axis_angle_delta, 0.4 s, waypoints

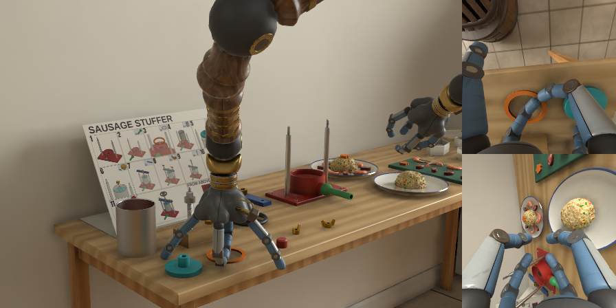R 543 -336 167, 76 -16 -63, -33 75 -58, 48, tips 0 -33 179, 33 0 179, 0 34 179, -34 0 179. L 469 439 2, 0 0 -100, -64 77 0, 3, tips 0 10 163, 129 0 170, 0 -12 163, -134 0 166. Base. Camera -590 1339 591, 73 -64 -24, -66 -75 0

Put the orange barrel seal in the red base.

right position: 0.0 0.0 0.0; gripper: 4.8; thumb: 0.0 0.0 0.0; index: -0.1 0.0 0.0; middle: -0.1 0.0 0.0; ring: 0.0 0.0 -0.1
left position: -0.1 0.0 3.4; rotation: -0.63 0.77 0.05 0.5; gripper: 0.0; thumb: 0.0 -0.4 -0.2; index: 0.2 0.0 -0.1; middle: 0.0 0.7 -0.4; ring: 0.3 0.0 0.3
base: 0.0 0.0 0.0
